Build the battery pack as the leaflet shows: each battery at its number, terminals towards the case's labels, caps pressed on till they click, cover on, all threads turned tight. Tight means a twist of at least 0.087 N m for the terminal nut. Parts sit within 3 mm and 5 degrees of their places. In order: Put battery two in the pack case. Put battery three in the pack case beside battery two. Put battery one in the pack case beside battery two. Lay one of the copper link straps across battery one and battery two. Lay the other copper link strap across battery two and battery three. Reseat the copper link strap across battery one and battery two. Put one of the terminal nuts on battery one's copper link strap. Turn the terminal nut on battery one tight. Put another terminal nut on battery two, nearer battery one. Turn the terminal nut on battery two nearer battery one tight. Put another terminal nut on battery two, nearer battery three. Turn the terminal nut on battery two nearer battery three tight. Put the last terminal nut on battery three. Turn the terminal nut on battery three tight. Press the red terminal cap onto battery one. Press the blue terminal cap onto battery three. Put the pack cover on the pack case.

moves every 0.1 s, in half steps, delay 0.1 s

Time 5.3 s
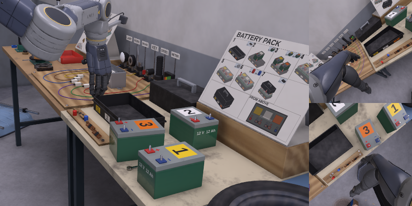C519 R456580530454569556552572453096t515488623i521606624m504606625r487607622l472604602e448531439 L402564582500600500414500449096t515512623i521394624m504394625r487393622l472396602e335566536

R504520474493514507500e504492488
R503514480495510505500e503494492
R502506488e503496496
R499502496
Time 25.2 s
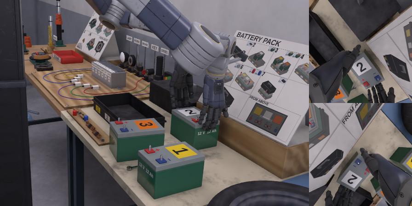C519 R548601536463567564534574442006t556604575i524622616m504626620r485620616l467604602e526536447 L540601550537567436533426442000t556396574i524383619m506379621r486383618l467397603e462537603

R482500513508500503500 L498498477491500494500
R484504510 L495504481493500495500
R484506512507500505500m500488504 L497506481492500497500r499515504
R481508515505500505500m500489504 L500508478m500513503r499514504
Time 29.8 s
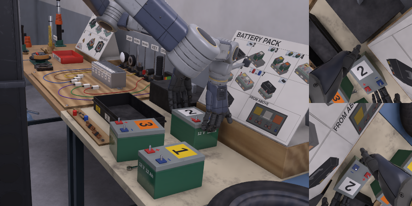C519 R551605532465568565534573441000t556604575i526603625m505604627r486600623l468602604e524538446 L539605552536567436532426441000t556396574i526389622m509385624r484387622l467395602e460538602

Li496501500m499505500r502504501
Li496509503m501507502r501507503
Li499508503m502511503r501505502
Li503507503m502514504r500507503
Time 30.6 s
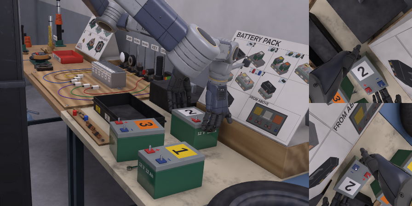C519 R551605533465568564534573441000t556604575i526603625m505605627r486602624l468602604e524538446 L539605552536567436533426441000t556396574i527394624m510392626r486394624l467395602e460539602

Ri501510496m499501501r499510498 Li499507502m498511501r499503500
Ri499510496m498501500r499513496 Li494507502m497507500r499499499
Ri498501500r500512495 Li491504501m495503500r498495498
Ri498496502m498494500r501500499 Li491499499m496499499r499491497
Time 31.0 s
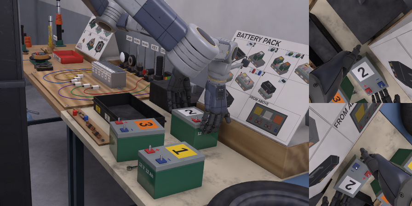C519 R550605533465568565533573441000t556604575i528614621m505612627r485614621l468602603e524538446 L539605553537567436533426441000t556396574i526397625m508395626r485395623l467396602e460539602

Ri499495502m498492501r501494502 Li491495498m497495499r500496499
Ri499497501m499489501r500492503 Li494492496m501493499r501500500
R491500503i499496501m499486502 Li500491496m504493500r501503501
Ri499495502m500483503 Li508494498m507496500r501502501
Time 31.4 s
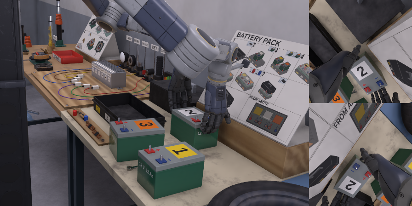C519 R550605533465567565533574441000t556603575i526609623m505610626r486610622l467604602e524538446 L539605552537567435532426441000t556396574i517391622m505388624r485390622l467395602e460539602

Ri499495502m500485503r500499500 Li510497499m506501501r501502501
Ri500494502m500487503 Li510502501m501505501r500504502
Ri500497501m500488503 Li503505502m497509501r500507503
Ri500499501m499489503 Li498506503m495510502r499508504
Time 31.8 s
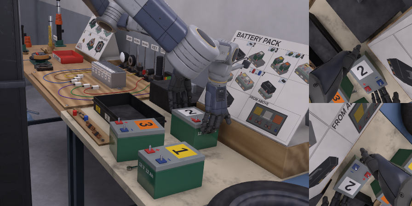C519 R550605533465567565533574441000t556603575i526606624m505608627r485608622l467604602e524538446 L539605551536567435532426441000t556396574i528389622m510386624r486390622l467395602e460539602

Ri500498501 Li493509503m494512502r499509504
Ri500500501m499489503 Li491508503m495513502r499509503
Ri500501499 Li491510503m497512501r499505501
Ri500503499m499488502 Li494506502m501508501r500497498
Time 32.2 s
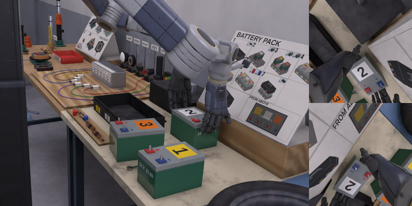C519 R550605533465568565533574441000t556603575i526606624m505609628r485608622l467604602e524538446 L539605553536567436532426441000t556396574i520395624m504394625r484395625l467395602e460539602

R485500516i501507497m499489501 L503498484498500502500i499504501m505505501r501493496
R482502523502498502500m499491501 L506500479i504502501m508501500r503493496
R479502527503498505500i501507497m499490501 L508500473494500499500i509500500m509499500r502497498
R479502531509500506500i501507497m500486502r501498501 L513500470491500494500i510499499m510498500r500501501
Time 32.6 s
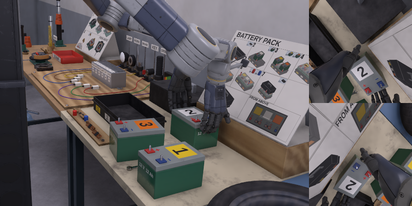C519 R549605534465569563534572440000t556603575i526612622m505613626r485610622l467604602e525538448 L539605552535569437534428440000t556396574i522393624m509391624r486389621l467395602e461538602

R476504535511500506500m500482503r501495502 L515502468i510501500m507501501r499503502
R473504538i500499500m500483504r501490503 L518502466491502494500i508506502m501506503r499505503
R471506542513498508500m500483504r501484505 L520502465487504492500i504511504m494513505r498511504e510502489
R469506543519498509500 L520502463484504487500i501512505m490516504r497517505
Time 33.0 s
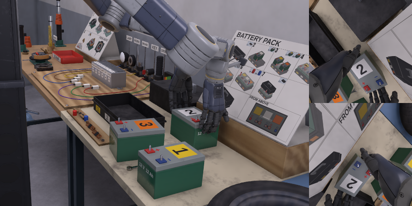C519 R549605536465570562534571439000t556603575i527617619m505619622r485616619l467604602e525537451 L540605550535570437535429440000t556396574i528385620m514382623r486384620l467395602e464537600

R469506543 L521504461m491517504
hold
Ri500496502
Rm501481505 Li504513505
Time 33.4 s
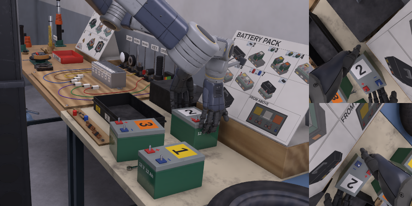C519 R549605536465571562535571439000t556604575i526618619m504620622r485617619l467604602e526537451 L541605550535570438535429439000t556396574i525385620m509383622r483385620l467395602e465537600

L515502458480502489500
R466506545524500512500 L516500454478502486500
R464504549e488516502 L516498450r501517506
R461502550526498512500m501480506 L519496448476502486500
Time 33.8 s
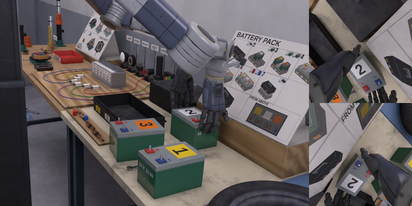C519 R548605536465570562534571439002t556604575i526619618m504621621r485618618l467604602e526537451 L541605550534570437534428439000t556396574i526383619m509381621r482384619l467395602e465537600

R461500550 L519494448
R462496548r502479507l501500500 L516492450
R500500500500500500500 L500500502500500500500
hold
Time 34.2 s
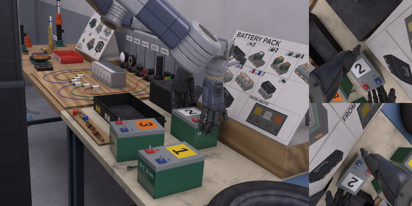C519 R548604537464570561534571439003t556604575i526620617m504622621r485619618l467605602e526537451 L541605549533570437534429439001t556396574i527382619m508379621r482382619l467395602e465537600

Rm500484504 L501500492i501511504m497515504
Li500507503m497510502r501511503
Rm500488503 Lm496511502
R488498510m500487503 L502496486m496512502
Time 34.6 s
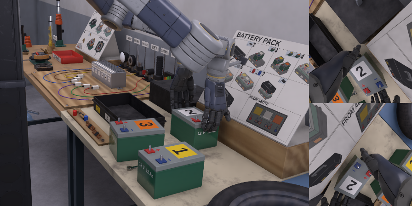C519 R550605535465573559535569437000t556604575i526612622m504612625r486609622l468605602e527536451 L541605552533572439536431437000t556396574i529391623m505390625r482392623l467395602e465537600

R491498505513502504500 L497494491489500492500i500508503m496513502
R492500499515502505500m500486502r500490503 L493494495487500490500i500509503m497513502
R490502500513502504500i500502499m500487502 L493496495489498490500m498512502r501509502
R489504502r500493502 L495498491i499507502m499510502r500507502
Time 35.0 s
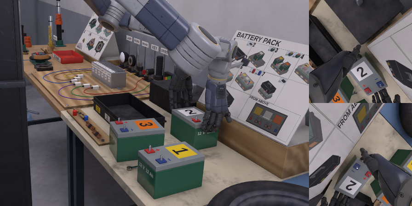C519 R550605534465569563534572440000t556604575i526611622m505609625r486606623l468605602e525537448 L540605553535569436533427440000t556396574i529394624m502394626r482395624l467395602e462538602

Rm500490502 Lm500508501
Rm500491502 L500498488
Li499505502m501507501
hold
Li504501500m496504502r498505502
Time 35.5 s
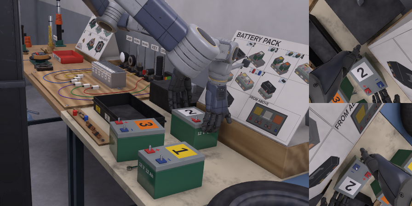C519 R550605533465568564534573441000t556604575i526611622m505607626r486604623l468605602e524538447 L539605553536568436532427440000t556396574i528396625m502395626r482397625l467395602e460539602

Rm499492502 Li505497498m495500502r497502501
Li505494497m495497501r497498500
Li502493496m497494500r498495499
Li498494498m501495498r499495498
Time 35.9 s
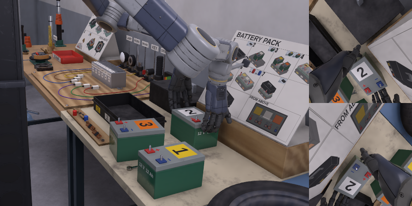C519 R550605533465568564534573441000t556604575i526611622m505607626r486604623l468603603e524538447 L540605553536568436532426440000t556396574i533393623m499391627r480394625l467395602e460539602

R488502510505502505500 Li496500500m505498498r501497498
Rm500493501 Li496503502m508499498r502495497
Li498504502m509503499r503498498
Li497506503m507508501r503503500
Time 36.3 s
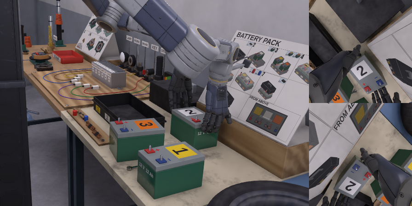C519 R551605533465568565533574441000t556604575i526611622m505606626r486604624l468603603e524538447 L540605551536567435532426441000t556396574i530388621m502385624r480387622l467395602e460539602

Li497510504m502513502r501506502
Li496513504m496515503r499505503
Li497508503m491513504
Li498505501m491511504
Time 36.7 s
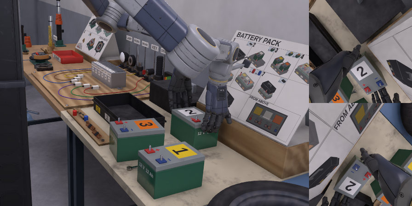C519 R551605533465568564533573441000t556604575i526611622m505606626r486604624l468603603e524538447 L540605552537567436532426441000t556396574i528392623m507391624r482391622l467395602e460539602

R486500510i495499500m500488502r500494502 Lm492509504
Ri495498501m500489502r500498501l499502499 Li502500499m492507503
Rm500491502r500502500 Li504499499m495506502
Rm500493502r499505499 Li505497499m499505500
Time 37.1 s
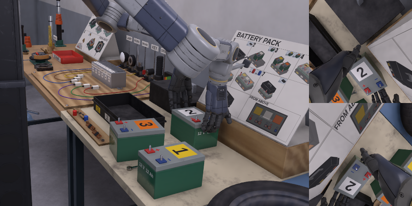C519 R550605533465568564533573440000t556604575i522608623m506606626r487604624l468604603e524538447 L540605553537567436532426441000t556396574i527394623m498391627r481392624l467395602e460539602

Rm499495502r499508498 Li504503501m504502499
Rm499495502r498508497 Li501505502m509499498r499501500
Rm498496501r500502499 Li498502501m510500498r498502500
Rr500497501 Li494504502m510502498r498502500
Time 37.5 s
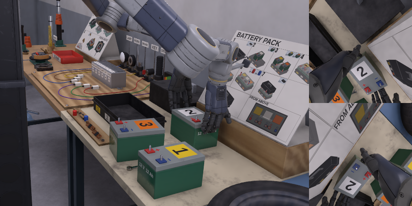C519 R550605533465568565533573441000t556604575i521609623m506608626r485612622l468605602e524538447 L539605552536567436532426441000t556396574i532392623m500389625r481391623l467395602e460539602

Rm497495501r501495501 Li491506503m505504499r498504500
Rm498493501 Li490506503m499505502r499505501
Rm498492501 Li492507502m492506504r500506502
Rm499491502r500499501 Li497506502m491507505r502506503
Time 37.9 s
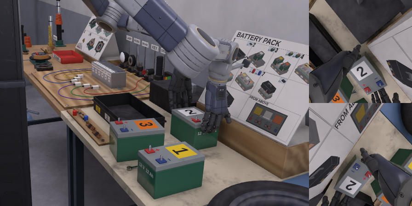C519 R550605534465568565533574441000t556603575i521609623m505609625r486609622l468605602e524538447 L540605552537567436532426441000t556396574i525392623m509390624r480392623l467395602e460539602

Ri501499500m499490503r500498501 Li504498499m491507504r503505503
Ri501498501m500490503r501498502 Li511494497m491506503r504504503
Rm501489504r501497501 Lm493504501r504501501
Ri500498501r501497501 Li511495497m497504499r504500500
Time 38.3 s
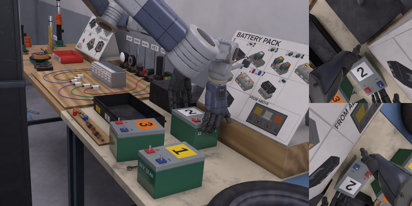C519 R550605533465568565533574441000t556603575i522609623m505609625r486608623l467605602e524538447 L539605553536567436532426441000t556396574i526394624m499391627r481394625l467395602e460539602

Ri500499500 Li508494497m503499498r502497498
Ri500501500m499489502r499498500 Li503493497m509496497r499494496
R490502509i499502499m499490501r499500499 L499498496i496494498m510498497r496494496
R493500503504500503500i499504498m498491500r498501498 L495498503500500500500i492503502m510502498r494498498
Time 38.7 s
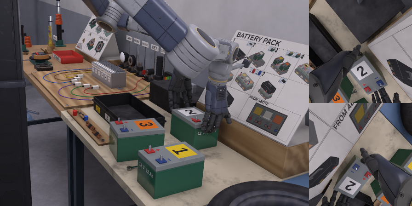C519 R550605533465568565533574441000t556603575i522607624m506607627r486606623l467605602e524538447 L540605551536567435532426441000t556396574i537386620m501386624r483388622l467395602e460539602

R494500499502500502500i499502499m498493500r499503499 L492498513m507508501r496504501
R497500495500500500500i500501500m497495499r500502500 L491498515502498502500i496505503m501508503r500506503
R499498494i500499501m498499499 L492500511i495502501m496503502r505504502
Rm499503500 L495498505i494501501m495499501r507501500
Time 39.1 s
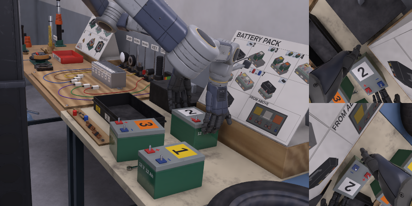C519 R551605532465568564533573441000t556604575i521610622m504603626r485609622l467605602e524538446 L539605554536568436533427441000t556396574i529390623m508393625r479390622l467395602e459539603

Rm501508500 Li494500500m497497500
Rm502506500 L498500500r504499498
Rm501503500r501500499
Rr501501499 Li499500500
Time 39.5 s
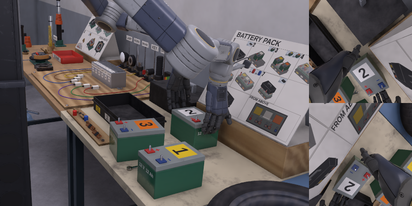C519 R550605532465568565533574441000t556604575i521609623m504610626r486608622l467605602e524538446 L538605554536568436534427441000t556396574i523391623m504391625r486391622l467395602e459539603

Rm499500500 Li499500500
R493500507498498500500m499500499r501501499 L504500490502502500500
R489502516 L509502479
R489502520 L512502476e522494487
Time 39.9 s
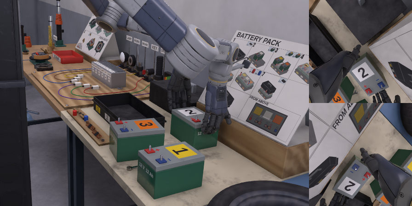C519 R550605533464568564533573441000t556603575i521609623m504610625r487609621l468605602e524538447 L539605553535569436533427440000t556396574i522391623m504391625r487390621l467395602e460539602

R487500520504500503500i501500500 L510502477494500497500e513498492
R484500524i501497501m501496502 L510500475i500503501m500504501
R479502529506498503500i502493503m501491503 L511502469i500507503m500509502r501502501
R479504531510498504500i502493503m502487504r500494502e500502512 L512502465491502494500i500512505m500515504r501505502
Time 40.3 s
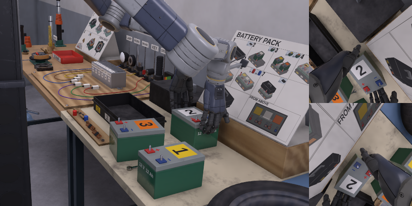C519 R549605535465570562534572439000t556603575i521615620m504617623r487614619l467605602e525538450 L541605550535570437534428439000t556396574i521385620m504383622r487386619l467395602e464538600

R476504535515498507500i503493503m502485504r500490504 L512502463487502492500i501513505m500515504r502510504
R476504535i503490505m502484504r500486505 L512504462486502490500i501515506r502514505
Ri503489505r500485505 Lr502516505
Rr500483505 Lr501517505
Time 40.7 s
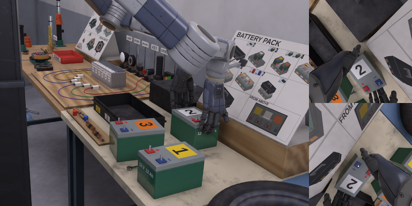C519 R549605536465570562534571439000t556603575i522616620m504618622r487614619l467605602e526537450 L541605550534570438534429438000t556396574i521385620m504383622r487386619l467395602e465537600

R476504535 Li501515506
Rr499483505 Lr501517505
R473502538519498507500 L515502458482500489500
R471502544523498510500r499483505 L518500452478500486500
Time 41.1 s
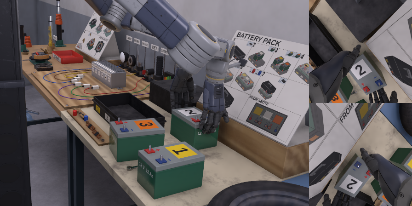C519 R549605536465570562534571438000t556603575i522616620m504617622r487614619l467605602e526537451 L541605550534571438534429438000t556396574i521385620m503383622r487386619l467395602e465537599

R468498545 L518496450m501516504
R468496547523498510500r500483505 L519494448478502486500
R468494545r500483505 L518492450r501517505
R469490543 L516488452r501517505
